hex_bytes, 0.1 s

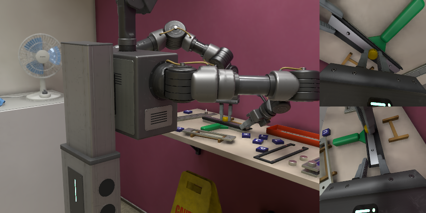R 373 437 1549, -48 64 60, 78 0 63, 30. L 302 427 1642, 0 100 0, -92 0 39, 25. Base. Camera 468, 0 22 98, 100 0 0

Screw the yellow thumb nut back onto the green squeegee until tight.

800800800800800800B9D80080080080080081CA21800800800
